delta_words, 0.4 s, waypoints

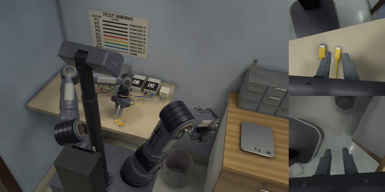R 291 980 770, -5 98 20, 98 0 21, 22. L -135 1055 1024, -26 91 -34, -80 0 60, 22. Base. Camera 1116, 2 66 75, 100 -3 0

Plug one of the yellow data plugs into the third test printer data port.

R right 0 L left 6 down 47 near 2 cw 1 B500500500
